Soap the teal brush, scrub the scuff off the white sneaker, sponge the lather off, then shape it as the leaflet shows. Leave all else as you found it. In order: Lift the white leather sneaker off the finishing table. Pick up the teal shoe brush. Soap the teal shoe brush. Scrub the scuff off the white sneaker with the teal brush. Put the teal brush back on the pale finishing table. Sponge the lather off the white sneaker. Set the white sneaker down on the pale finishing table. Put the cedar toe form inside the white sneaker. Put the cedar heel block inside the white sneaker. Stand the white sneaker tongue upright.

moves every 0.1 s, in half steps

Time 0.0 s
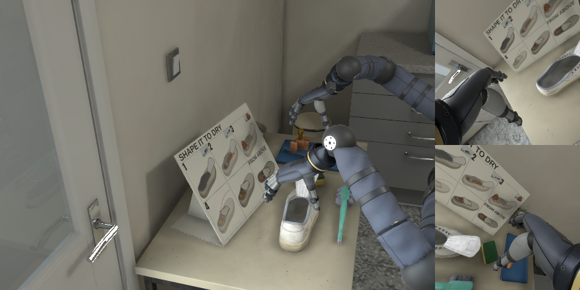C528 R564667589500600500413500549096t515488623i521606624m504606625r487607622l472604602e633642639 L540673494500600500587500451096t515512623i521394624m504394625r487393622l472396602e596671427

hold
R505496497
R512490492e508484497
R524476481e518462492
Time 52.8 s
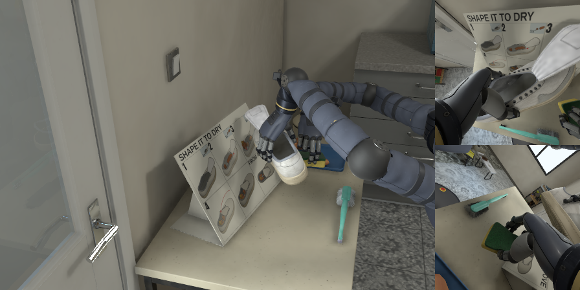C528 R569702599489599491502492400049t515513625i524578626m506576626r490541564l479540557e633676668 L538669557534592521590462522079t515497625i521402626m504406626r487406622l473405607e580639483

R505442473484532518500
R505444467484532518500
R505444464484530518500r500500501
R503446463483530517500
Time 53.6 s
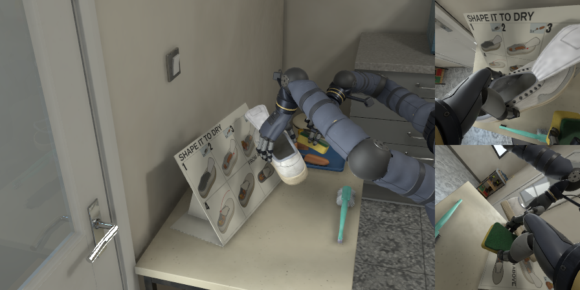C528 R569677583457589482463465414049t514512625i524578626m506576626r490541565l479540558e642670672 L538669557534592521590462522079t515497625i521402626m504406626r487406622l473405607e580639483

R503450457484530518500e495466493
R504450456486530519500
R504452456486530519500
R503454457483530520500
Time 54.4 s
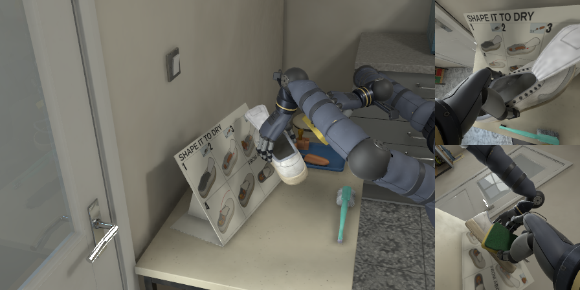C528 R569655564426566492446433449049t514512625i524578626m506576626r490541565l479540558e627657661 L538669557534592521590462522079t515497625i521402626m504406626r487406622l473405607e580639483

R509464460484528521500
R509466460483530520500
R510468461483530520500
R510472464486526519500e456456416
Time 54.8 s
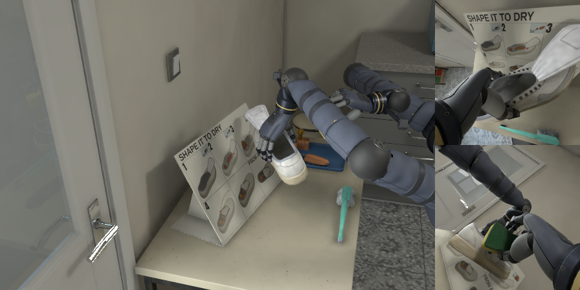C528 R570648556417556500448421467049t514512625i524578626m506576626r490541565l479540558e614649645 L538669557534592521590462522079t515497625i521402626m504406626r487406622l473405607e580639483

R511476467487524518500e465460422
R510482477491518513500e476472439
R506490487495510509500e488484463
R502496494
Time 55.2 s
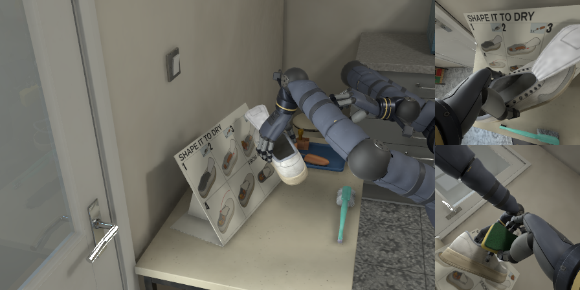C528 R571644551412546507453414480049t514512625i524578626m506576626r490541565l479540558e609643633 L538669557534592521590462522079t515497625i521402626m504406626r487406622l473405607e580639483

R501498498499502502500
hold
hold
R494510492501500498500
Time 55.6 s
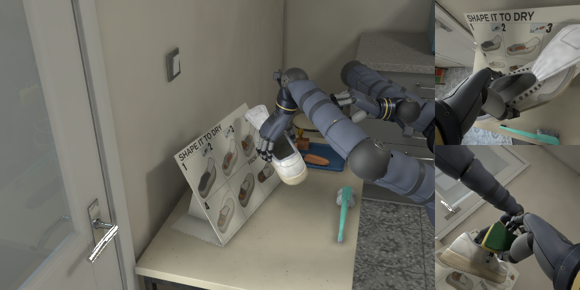C528 R571644551412546507453414481049t514512625i524578626m506576626r490541565l479540558e608642632 L538669557534592521590462522079t515497625i521402626m504406626r487406622l473405607e580639483

R487522481501502498500 Lm500516499r501506501
R478538465500502497500
R470552450500502497500
R464560444500502497500e469520441
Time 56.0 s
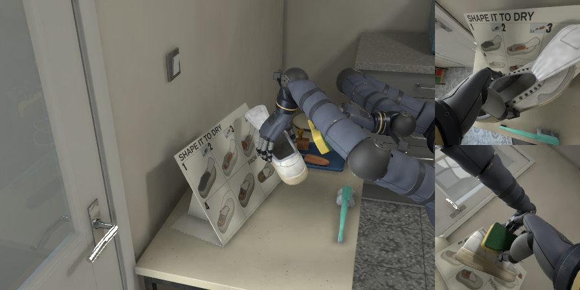C528 R565654543413548509451415482049t514512625i524578626m506576626r490541565l479540558e603646624 L538669557534592521590462522079t515497625i521402626m504406626r487406622l473405607e580639483

R461558450501504498500
R461546469501502498500
R462536485
R467526498
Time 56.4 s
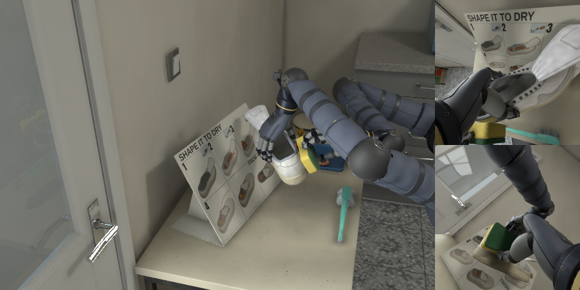C528 R557663537414549510450416482049t514512625i524578626m506576626r490541565l479540558e599651616 L538669557534592521590462522079t515497625i521402626m504406626r487406622l473405607e580639483

R473516506
R486504519
R494496532e512496535 Lt502460494m501517499r500505500
R498494527
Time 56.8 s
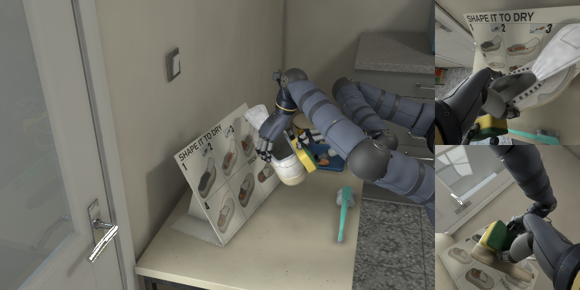C528 R554664540413549510450415481049t516512625i524578626m507576626r490541565l479540558e599652620 L538670557534592522590462521079t516497625i521401626m504406626r488406622l473405607e580639483

R498498511
R498504487
R498508469 Lr500506500
R499510462
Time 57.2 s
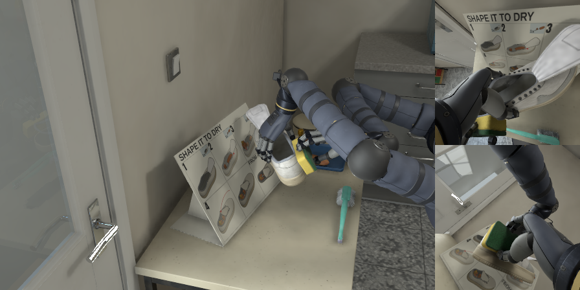C528 R554665537413549510450415482049t514512625i524578626m506576626r490541565l479540558e599652618 L538670557534592521590462521079t513497625i521401626m504405626r488405622l473404606e580639483

R502508462
R501506474 Lt505460494r500508501l500502501
R501502493e499496492
R501496517e507492517
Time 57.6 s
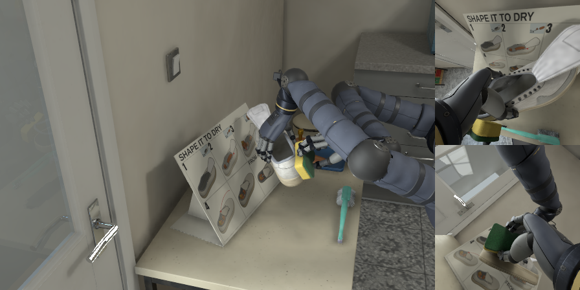C528 R554666533414549510450415482049t513512625i524577626m506576626r490541565l479540558e597653612 L538670557534592521590462521079t513497624i521401626m505405626r488404622l472404606e580639483

R499492534i500499500e511494533 Lt506460494r499507501
R498490541
R498490541
R498494530
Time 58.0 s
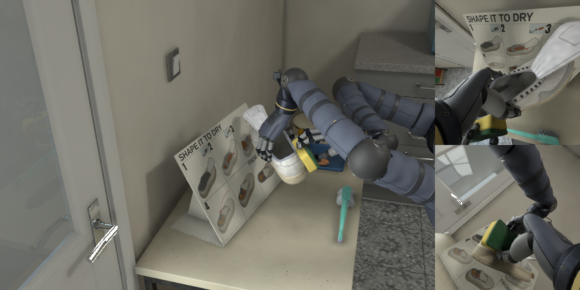C528 R554664540413549510450415481050t517512625i524578626m507576626r490541565l479540558e599652620 L538670557534592521590462521078t520496625i521400626m504406626r487406622l473405607e580639483

R498500511 Lt498460493r500505500
R498504487
R498508469500502500500
R499510462e489500458
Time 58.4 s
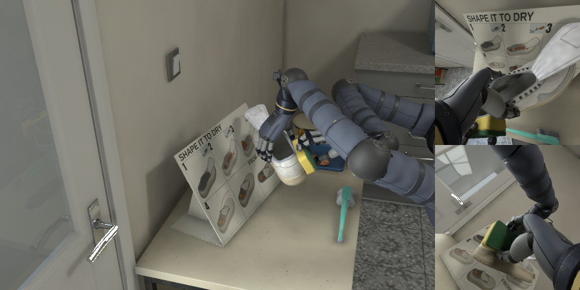C528 R554665537414549510450415482049t514512625i524578626m506576626r490541565l479540558e598653618 L538670557534592521590462521079t515496625i521401626m504405626r487405622l472405607e580639483

R499510462e490498460
R501504474
R501502493
R501498517
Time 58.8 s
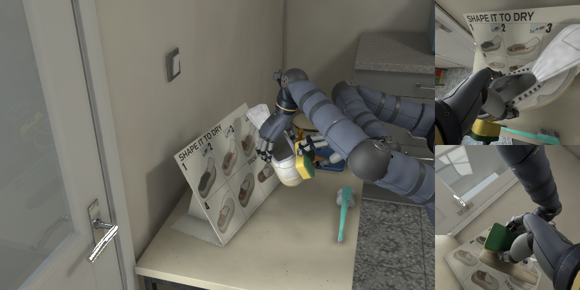C528 R554666533414549511450415482049t513512625i524578626m506576626r490541565l479540558e597652612 L538670557534592521590462521079t514497625i521401626m504405626r487405622l472404607e580639483

R499494534
R500490543
R498490541
R498494527
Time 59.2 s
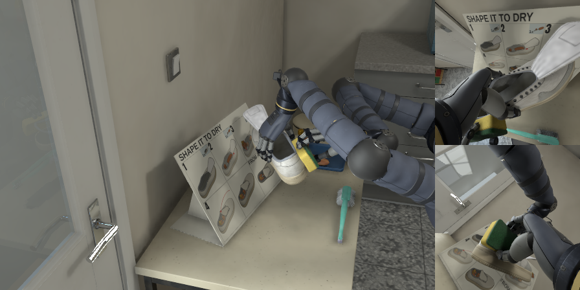C528 R554664541413549510450415482050t517512625i524578626m507576626r490541565l479540558e599653620 L538670557534592522590462521079t518496625i521400626m504405626r487406622l473405607e580639483

hold
R498504487e499492486
R499508470 Lt498461493
R499508462
